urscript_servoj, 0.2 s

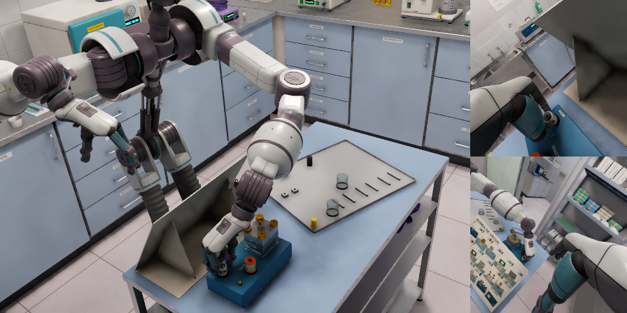R joints 106 106 -65 125 104 -71 1, 447 -499 465, -1 1 -100, 94 35 0, 119, tips 21 -14 152, 30 130 154, 6 130 155. L joints 94 -1 -96 69 101 -48 -40, 633 -344 95, 0 -1 -100, 19 98 -1, 13, tips 21 -35 153, 23 -82 155, 8 -56 78. Torso joints 513. Base. Camera 1390 -997 1075, -60 60 -53, 74 67 -8
servoj([1.8511, 1.8477, -1.1372, 2.1795, 1.8127, -1.2428, 0.0191]) # right
rq_move(0) # right
set_thumb([0.021, -0.014, 0.152]) # right
set_index([0.030, 0.130, 0.154]) # right
set_middle([0.006, 0.130, 0.155]) # right
servoj([1.6373, -0.0119, -1.6677, 1.2122, 1.7650, -0.8419, -0.6909]) # left
rq_move(227) # left
set_thumb([0.021, -0.035, 0.153]) # left
set_index([0.023, -0.082, 0.155]) # left
set_middle([0.008, -0.056, 0.078]) # left
set_torso([0.513])
set_base([0.000, 0.000, 0.0000])

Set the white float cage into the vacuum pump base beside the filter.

rq_move(216) # left
set_thumb([0.021, -0.031, 0.153]) # left
set_index([0.022, -0.086, 0.155]) # left
set_base([0.000, 0.000, 0.0002])
